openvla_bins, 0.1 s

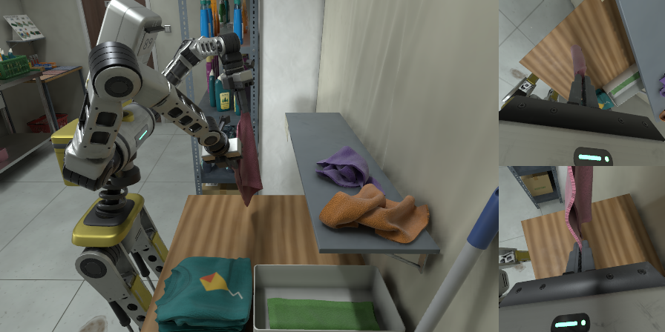R -50 -3 1034, 28 41 87, 96 -13 -25, 3. L -19 -189 1105, 22 92 34, 61 14 -78, 4. Base. Camera 1559, -1 -89 -45

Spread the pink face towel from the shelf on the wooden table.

131 129 122 119 129 127 0 129 132 129 125 121 125 5 128 128 128
